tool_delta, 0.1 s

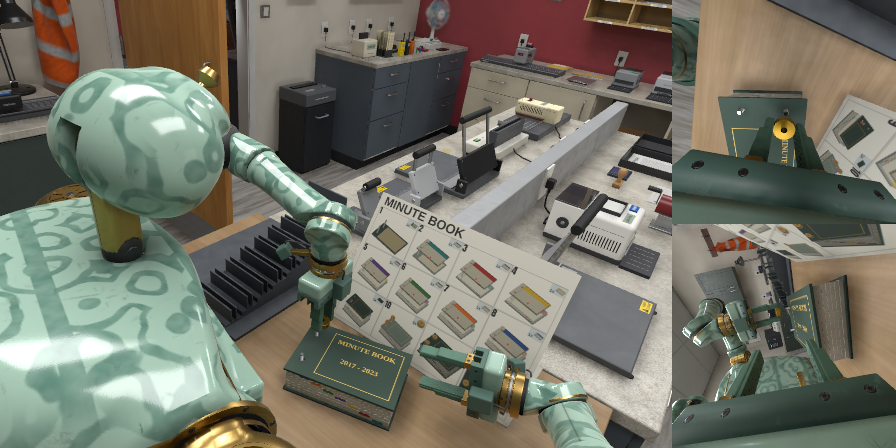R 206 596 550, -88 16 46, 15 99 -7, 60. L 25 610 668, 0 100 0, 55 0 83, 28. Base. Camera 715, 4 51 86, 100 -8 0

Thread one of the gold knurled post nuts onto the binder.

R500500500 L503500504500500500490 B500500500
